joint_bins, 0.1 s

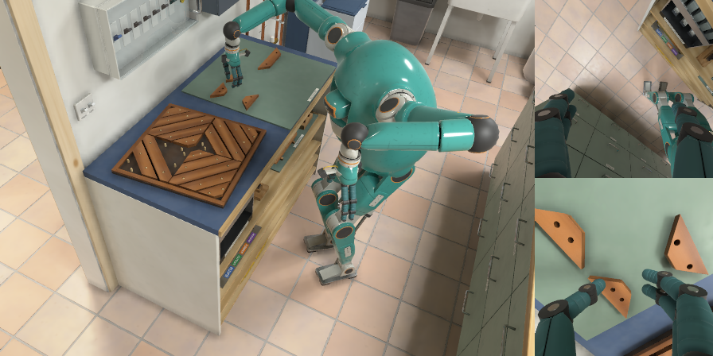R joints 58 94 -48 102 92 -78 -82, 441 -450 69, -1 -1 -100, -30 96 0, 49, tips 0 -34 145, 12 32 146, -12 32 146. L joints 73 130 -52 130 -62 77 -65, 301 415 225, 0 -1 -100, 0 -100 1, 126, tips 0 75 145, 12 -74 147, -12 -74 147. Torso joints 432. Base. Camera 789 1215 1209, -22 -66 -71, -97 25 6

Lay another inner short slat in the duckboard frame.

119 137 128 122 136 136 89 99 128 128 128 128 128 128 128 128 128 128 128 128 128 128 128 128 255 128 128 128 128 128 128 128 128 128 128 128 128 128
